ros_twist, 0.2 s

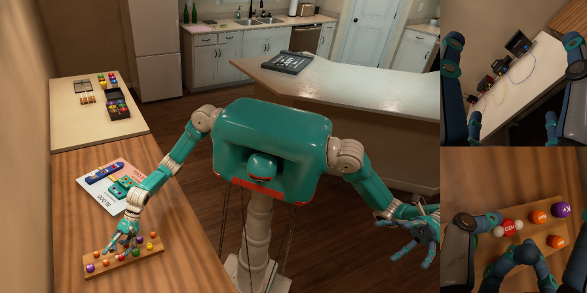R 497 -391 925, 63 0 -78, 0 -100 0, 37, tips 0 -25 124, 94 0 110, 0 25 124, 17 0 79. L 290 462 1253, 75 -65 -14, -66 -75 -3, 126, tips 0 73 123, 73 0 123, 0 -73 123, -73 0 123. Base. Camera 962 237 1904, -74 -35 -57, -45 89 3

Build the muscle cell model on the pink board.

right_twist: {linear: {x: 0.018, y: 0.003, z: -0.073}, angular: {x: 0.00, y: 0.00, z: 0.00}}
right_gripper: {position: 0.037}
right_thumb: {thumb_x: 0.000, thumb_y: 0.000, thumb_z: 0.000}
right_index: {index_x: 0.000, index_y: 0.000, index_z: 0.000}
right_middle: {middle_x: 0.000, middle_y: 0.000, middle_z: 0.000}
right_ring: {ring_x: 0.000, ring_y: 0.000, ring_z: 0.000}
left_twist: {linear: {x: 0.000, y: 0.000, z: 0.000}, angular: {x: 0.00, y: 0.00, z: 0.00}}
left_gripper: {position: 0.126}
left_thumb: {thumb_x: 0.000, thumb_y: 0.000, thumb_z: 0.000}
left_index: {index_x: 0.000, index_y: 0.000, index_z: 0.000}
left_middle: {middle_x: 0.000, middle_y: 0.000, middle_z: 0.000}
left_ring: {ring_x: 0.000, ring_y: 0.000, ring_z: 0.000}
cmd_vel: {linear: {x: 0.000, y: 0.000}, angular: {z: 0.00}}
